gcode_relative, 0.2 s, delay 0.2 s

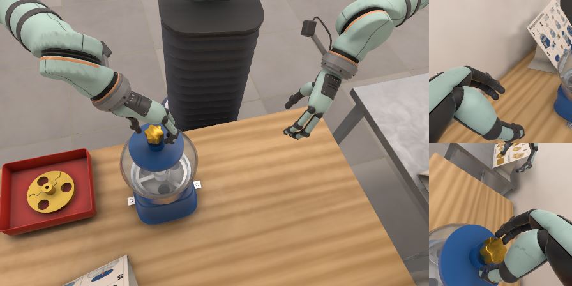R 549 -192 328, 0 -1 -100, 34 94 -1, 46, tips 13 10 104, 18 69 105, 4 69 105. L 551 79 343, -10 -41 -91, -97 24 0, 52, tips 13 -7 105, 18 -72 105, 4 -71 105. Camera 862 -159 825, -48 14 -86, 15 99 8

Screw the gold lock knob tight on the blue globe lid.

T1 G91 G1 X0.4 Y0.1 Z0.1 A0.3 B-0.2 C16.9 S34.6
T1 M100 (thumb) 0.0 1.0 0.0
T1 M100 (index) 0.0 -2.2 0.0
T1 M100 (middle) 0.0 -2.5 0.0
T2 G91 G1 X0.3 Y0.3 Z-0.2 A0.0 B0.0 C0.0 S52.5
